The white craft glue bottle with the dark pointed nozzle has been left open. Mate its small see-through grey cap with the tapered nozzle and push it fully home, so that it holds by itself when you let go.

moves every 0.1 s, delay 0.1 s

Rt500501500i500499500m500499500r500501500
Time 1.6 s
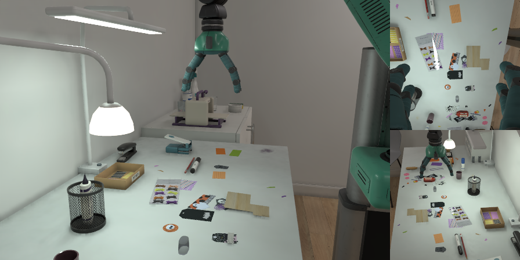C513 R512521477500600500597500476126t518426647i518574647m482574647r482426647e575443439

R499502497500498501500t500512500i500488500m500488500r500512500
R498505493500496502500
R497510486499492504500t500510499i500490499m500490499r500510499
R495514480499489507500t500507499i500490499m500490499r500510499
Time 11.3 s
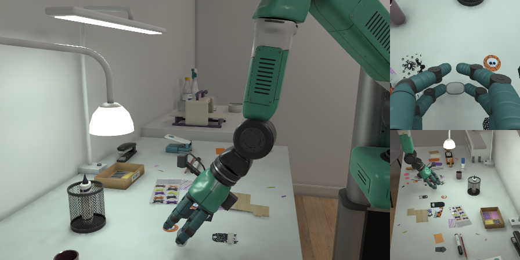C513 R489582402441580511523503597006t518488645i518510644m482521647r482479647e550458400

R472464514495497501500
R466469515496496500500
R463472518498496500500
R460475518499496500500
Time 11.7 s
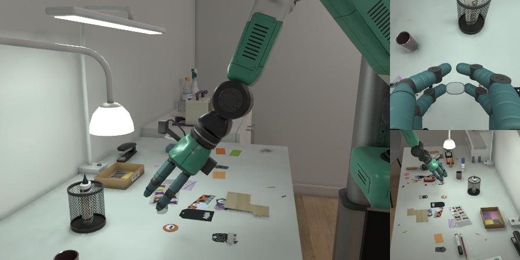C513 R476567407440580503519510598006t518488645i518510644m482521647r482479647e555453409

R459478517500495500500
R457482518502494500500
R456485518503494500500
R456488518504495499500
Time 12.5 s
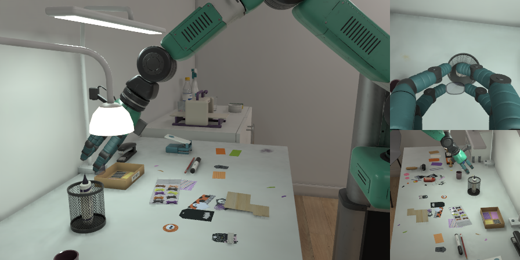C513 R440555423443582501503501600006t518488645i518510644m482521647r482479647e541468418

R483503507501500502500
R492501504
hold
R500500500500500501500
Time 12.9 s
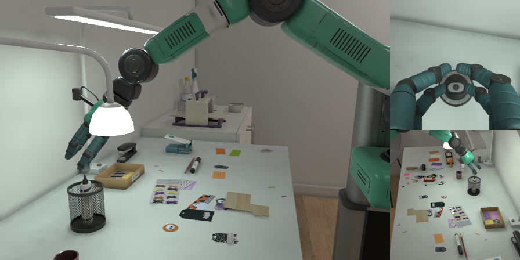C513 R434556426442581502502499600006t518488645i518510644m482521647r482479647e538472419

hold
hold
R499504500
R499509500
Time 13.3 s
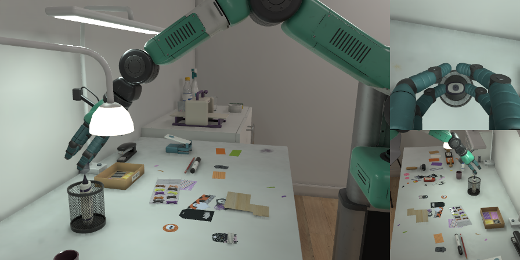C513 R434556426441581502502499600006t518488645i518510644m482521647r482479647e538472419

R500512500
R500512500
R500511500500501499500
R500509500
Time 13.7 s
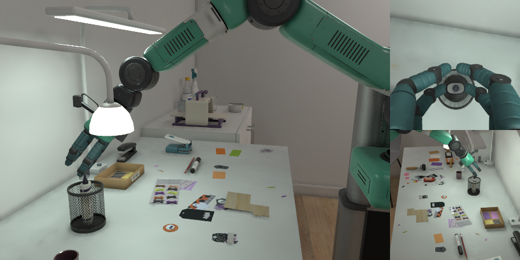C513 R433561426441581502503500600006t518488645i518510644m482521647r482479647e536475419

R500507500500500500500
R500505500
hold
hold
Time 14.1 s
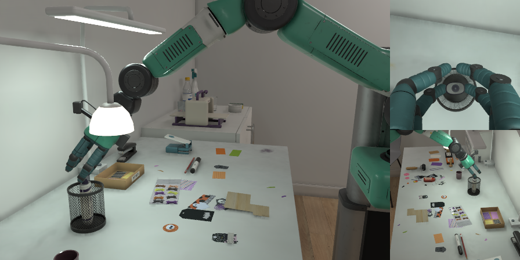C513 R433564426441581502503499600006t518488645i518510644m482521647r482479647e536476419

Rt500498500i500501500m500491497r500509497
Rt500494501i500507501m500496499r500504499
Rt500490501i500513502m500502499r500498499
Rt500490501i500513502m500503500r500497500
Rm500503500r500497500
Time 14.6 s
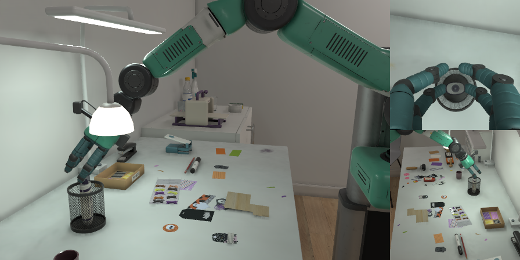C513 R433564426442581502503499600022t518480646i518518646m482522646r482478646e536476419

Rm500503500r500497500
R500496500m500501500r500499500
R500490500
R501486501
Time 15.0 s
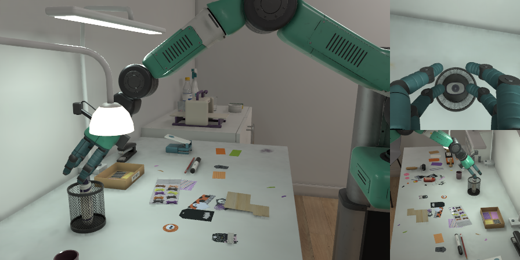C513 R433563426442581502503499600032t518475646i518524646m482525646r482475646e536475419

R502485501500499501500
R501489500
R500495500
hold
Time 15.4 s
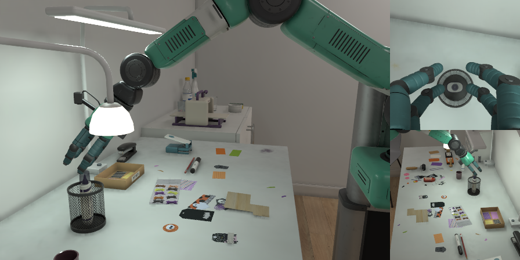C513 R434558426441581502502499600033t518475646i518524646m482525646r482475646e538472420

hold
Rt500502499i500497499m500497499r500503499
Rt500508498i500487497m500487497r500512497
Rt500503500i500495499m500495499r500505499
Rt500509498i500487496m500487496r500513496
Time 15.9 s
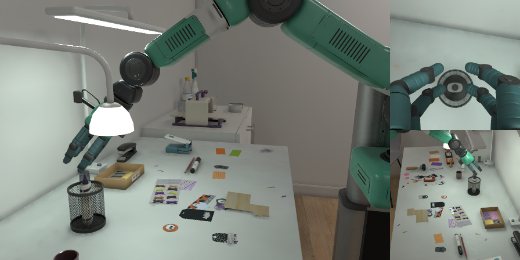C513 R434558426441581502502499600022t518480645i518517645m482518645r482482645e538472420

Rt500506502i500499502m500495502r500505502
Rt500508501m500495502r500506502
Rt500501502i500501503m500501503r500499503
Rt500503500i500497501m500498501r500502501
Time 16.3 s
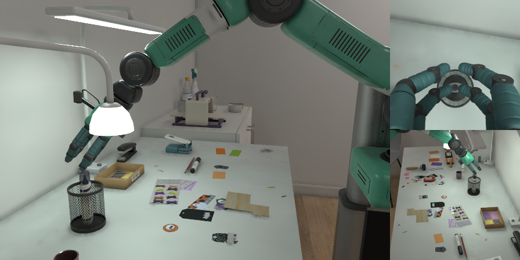C513 R434558426441581502502499600011t518488646i518515646m482512646r482488646e538472420

Rt500503499i500496499m500496499r500504499
Rt500509497i500488495m500487495r500513495
R500501500t500503499i500495498m500495498r500504498
R500504500t500498501i500501501m500503501r500497501
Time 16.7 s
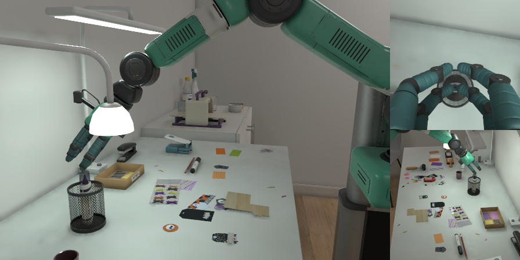C513 R434558426441581502502499600000t518493645i518507644m482506645r482494645e538472420

R500507500r500496502
R500508500
R501509500
R501511500m500503501r500497501
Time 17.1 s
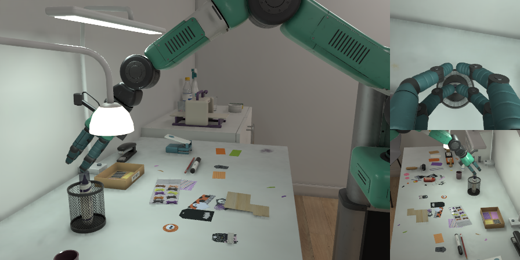C513 R434559426440580502502499600005t518490646i518510646m482509645r482492645e537473420

R500512500m500503502r500497502
Rr500496502
Rr500496503
Rm500504503r500495503
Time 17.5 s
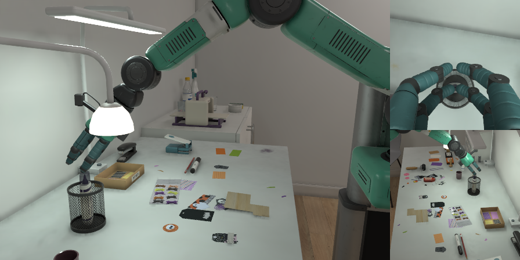C513 R434559426440580502502499600005t518490646i518510646m482508646r482492645e537473420

hold
R500509500m500505503
R500504500r500494503
R500500500m500506503r500494503
R500497500m500507503r500493503
R501493500t500498500i500502500m500508502r500492502
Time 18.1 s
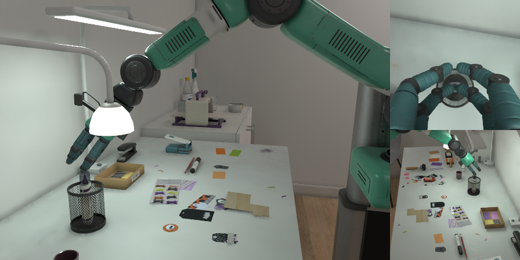C513 R434559426441581502502499600005t518490646i518510646m482511647r482489647e538473420

R503488500m500504500r500496500
R512488499t500489500i500512500m500509498r500491498
R523491499t500489500r500493498
R533493499t500490500i500510500m500507499r500493499
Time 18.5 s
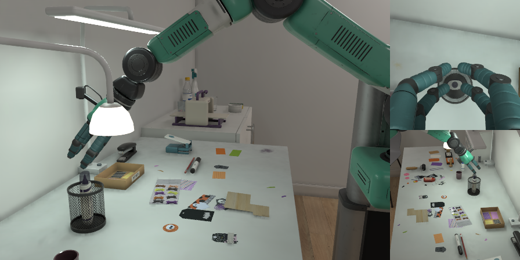C513 R438555426441581502502499600018t518483646i518516646m482519647r482481647e542466419

R540495499t500489500i500512500m500510499r500490499
R541497499m500508500r500492500
R537498499
R528499500
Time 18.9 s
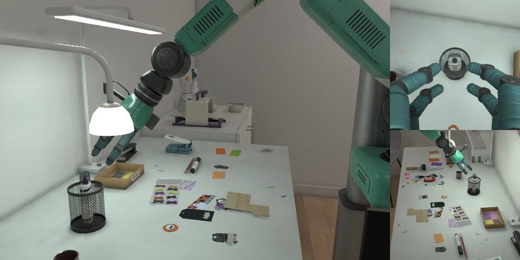C513 R454552426441580502502499600043t518470646i518529646m482529647r482471646e553455419

R518500500
R509501500
hold
hold
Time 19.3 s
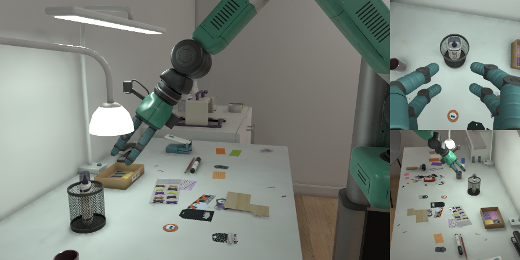C513 R461552425441581502502499600045t518470646i518530646m482530647r482470647e556453419

hold
hold
R500500500
hold
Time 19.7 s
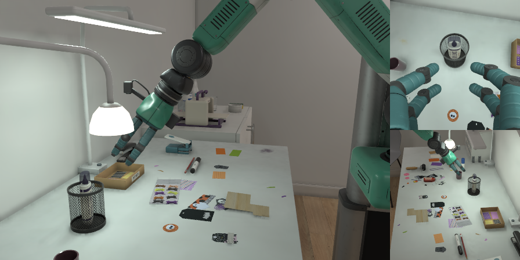C513 R461552425441581502502499600045t518470646i518530646m482530647r482470647e556453419

hold
hold
hold
hold
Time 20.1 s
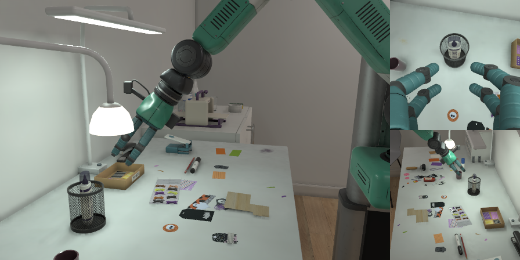C513 R461552425441581502502499600045t518470646i518530646m482530647r482470647e556453419

done
